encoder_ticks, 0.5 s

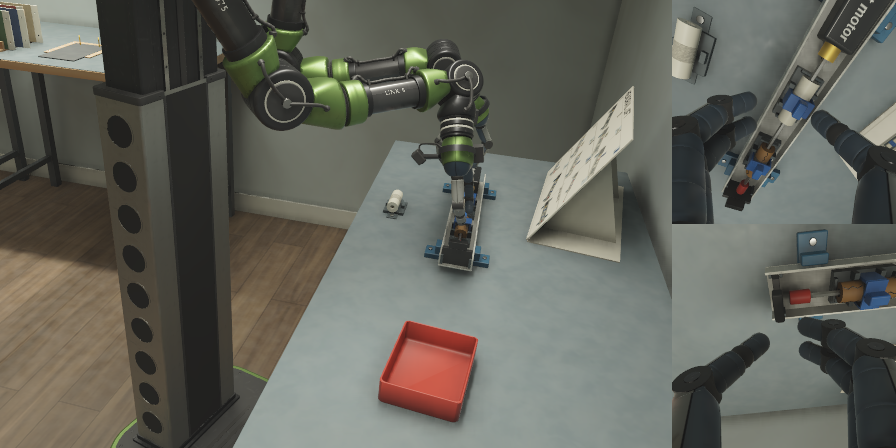R joints -51 24 71 -38 -108 -57, 475 146 130, 18 9 -98, -26 97 4, 24, tips 0 -21 146, 12 20 147, -12 20 147. L joints 25 -15 118 -9 -64 -167, 389 383 130, 0 0 -100, 79 61 0, 45, tips 0 32 146, 12 -30 147, -12 -30 147. Torso joints 794. Base. Camera 773 -929 671, -41 78 -47, 87 49 5
1468,2323,2856,1617,822,1398,24,0,-21,146,12,20,147,-12,20,147,2335,1872,3395,1948,1321,153,45,0,32,146,12,-30,147,-12,-30,147,794,0,0,2048

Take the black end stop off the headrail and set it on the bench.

1472,2333,2755,1632,893,1455,24,0,-21,146,12,20,147,-12,20,147,2335,1872,3395,1948,1321,153,45,0,32,146,12,-30,147,-12,-30,147,794,0,0,2048
